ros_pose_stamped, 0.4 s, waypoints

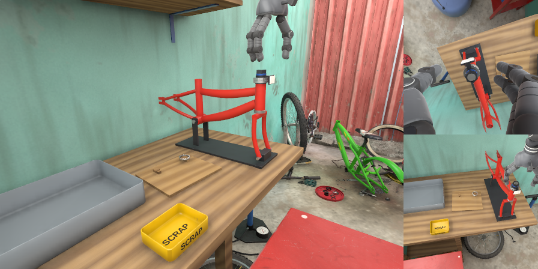R 654 -157 1173, -1 0 -100, 63 77 -1, 108, tips 0 -70 177, 15 61 178, -15 61 178. Base. Camera 587 672 1169, 35 -88 -32, -94 -35 -4
pose: {position: {x: 0.6542, y: -0.1569, z: 1.1733}, orientation: {x: -0.336, y: -0.942, z: 0.002, w: 0.005}}
gripper: {position: 0.1085}
thumb: {thumb_x: 0.0000, thumb_y: -0.0699, thumb_z: 0.1767}
index: {index_x: 0.0152, index_y: 0.0610, index_z: 0.1780}
middle: {middle_x: -0.0152, middle_y: 0.0610, middle_z: 0.1780}
base: {forward: 0.0000, left: 0.0000, turn_left: 0.000}

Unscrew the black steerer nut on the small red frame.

pose: {position: {x: 0.6847, y: -0.1783, z: 1.1675}, orientation: {x: -0.417, y: -0.909, z: 0.002, w: 0.000}}
gripper: {position: 0.0777}
thumb: {thumb_x: 0.0000, thumb_y: -0.0559, thumb_z: 0.1767}
index: {index_x: 0.0152, index_y: 0.0418, index_z: 0.1780}
middle: {middle_x: -0.0152, middle_y: 0.0418, middle_z: 0.1780}
base: {forward: 0.0001, left: 0.0001, turn_left: 0.000}
